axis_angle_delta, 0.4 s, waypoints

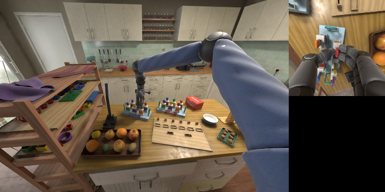R 855 -46 134, -3 0 -100, -92 40 3, 8, tips 0 -16 177, 15 14 179, -15 14 178. Base. Head -5 30. Camera 148 -12 640, 86 -8 -50, -9 -100 0

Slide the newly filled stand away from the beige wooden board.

position: 0.0 0.0 0.0; rotation: -0.01 0.03 -1.00 0.5; gripper: 3.3; thumb: 0.0 -1.2 0.0; index: 0.0 1.3 0.0; middle: 0.0 1.3 0.0
base: 0.0 0.0 0.0
head: 0.1 0.0
